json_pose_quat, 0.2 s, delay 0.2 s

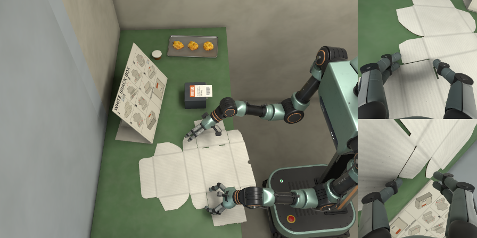R 668 -162 821, 73 15 -66, 44 64 63, 64, tips 0 -40 145, 12 40 147, -12 40 147. L 621 166 811, 69 -29 -67, -25 -96 16, 68, tips 0 42 145, 12 -41 147, -12 -47 147. Base. Camera 717 766 2368, 1 -55 -83, -100 8 -6
{"right": {"position": [0.668, -0.162, 0.821], "rotation": [0.337, 0.355, 0.840, 0.234], "gripper": 0.064, "thumb": [0.000, -0.040, 0.145], "index": [0.012, 0.040, 0.147], "middle": [-0.012, 0.040, 0.147]}, "left": {"position": [0.621, 0.166, 0.811], "rotation": [0.123, 0.909, -0.082, 0.389], "gripper": 0.068, "thumb": [0.000, 0.042, 0.145], "index": [0.012, -0.041, 0.147], "middle": [-0.012, -0.047, 0.147]}, "base": [0.000, 0.000, 0.000]}

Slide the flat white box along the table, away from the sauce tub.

{"right": {"position": [0.663, -0.160, 0.817], "rotation": [0.333, 0.357, 0.841, 0.232], "gripper": 0.076, "thumb": [0.000, -0.051, 0.145]}, "left": {"position": [0.617, 0.167, 0.806], "rotation": [0.132, 0.911, -0.078, 0.383], "gripper": 0.065, "middle": [-0.012, -0.038, 0.147]}, "base": [-0.044, 0.070, -0.136]}
